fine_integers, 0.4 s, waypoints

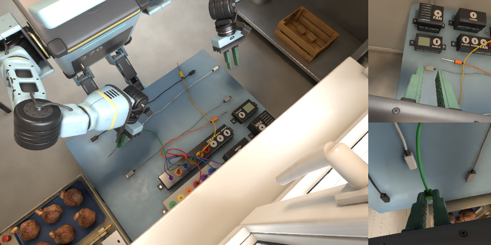R 409 -160 67, 12 -54 -83, 99 15 5, 12. L 474 333 199, 57 -7 -82, -10 -99 1, 22. Base. Camera 780 -191 991, -28 27 -92, 64 77 3
40856,-16008,6713,17295,19703,-4694,1176,47391,33259,19886,29574,-1504,9252,2175,0,0,0

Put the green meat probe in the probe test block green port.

46175,-15795,16072,20328,21015,-130,0,47359,33210,19909,29583,-1502,9254,2175,6,-1,0
